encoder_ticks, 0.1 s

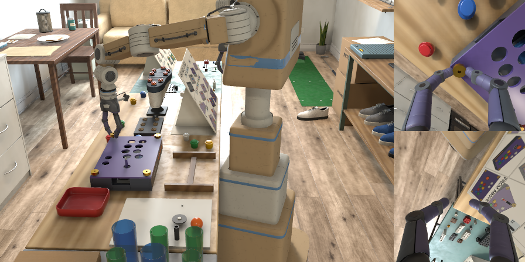R joints 103 68 -118 138 -76 -9 114, 238 -369 162, 0 0 -100, 72 69 0, 36, tips 0 -27 146, 0 26 147. L joints 82 15 -112 43 -67 12 100, 497 281 77, 1 -1 -100, -93 37 -1, 19, tips 0 18 146, 0 -17 147. Torso joints 590. Base. Camera -314 1497 749, 32 -84 -43, -94 -35 -2
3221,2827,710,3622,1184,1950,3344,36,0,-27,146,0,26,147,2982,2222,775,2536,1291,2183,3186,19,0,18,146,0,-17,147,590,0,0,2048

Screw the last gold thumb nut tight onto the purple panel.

3221,2827,710,3622,1184,1950,3344,36,0,-27,146,0,26,147,2983,2209,748,2525,1302,2203,3121,4,0,5,140,0,1,139,590,0,0,2048
